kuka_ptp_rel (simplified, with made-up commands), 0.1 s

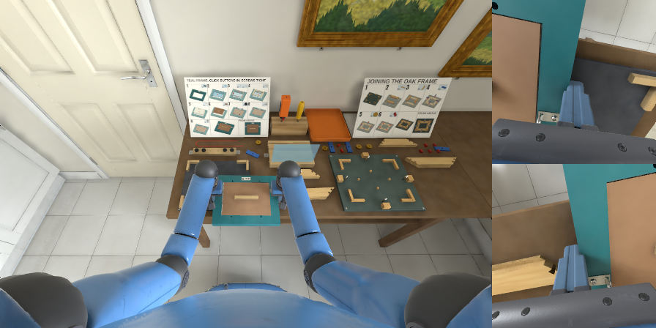R joints -9 11 85 0 -94 9, 504 -146 27, 2 1 -100, 0 100 1, 0. L joints -11 10 87 -3 -96 11, 499 143 37, 2 4 -100, -1 100 4, 0. Torso joints 713. Base. Head 0 55. Camera 103 0 858, 57 0 -82, 0 -100 0

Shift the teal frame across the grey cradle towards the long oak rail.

R: PTP_REL {A1 0.12, A2 -0.09, A3 -0.63, A4 0.24, A5 0.96, A6 -0.07}
L: PTP_REL {A1 -0.22, A2 -0.18, A3 -0.39, A4 -0.41, A5 0.84, A6 0.32}
